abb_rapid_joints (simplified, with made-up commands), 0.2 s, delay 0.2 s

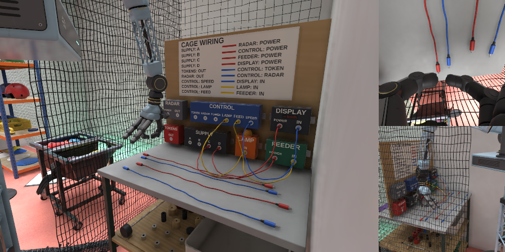R joints -56 64 -7 102 -135 -22 -18, 423 503 107, -14 8 -99, -89 -46 9, 12, tips 0 -19 158, 30 125 157, 0 17 160, -30 125 157. Torso joints 792. Base. Camera 228 -478 390, 38 90 -22, 92 -39 0
MoveAbsJ [-55.7,63.9,-7.0,101.6,-134.5,-22.0,-17.8], v10, fine, tool0;
g_MoveTo 12.2;
Set_thumb [0.0,-18.8,157.7];
Set_index [30.3,124.9,156.9];
Set_middle [0.0,16.7,159.7];
Set_ring [-30.3,125.1,156.7];
Set_torso [792.1];
Set_base [0.0,0.0,0.0];

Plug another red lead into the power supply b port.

MoveAbsJ [-58.3,69.9,-6.3,95.3,-136.0,-21.3,-20.8], v150, fine, tool0;
g_MoveTo 12.1;
Set_thumb [0.0,-19.6,157.7];
Set_index [30.3,125.4,156.4];
Set_middle [0.0,17.1,159.8];
Set_ring [-30.3,125.2,156.6];
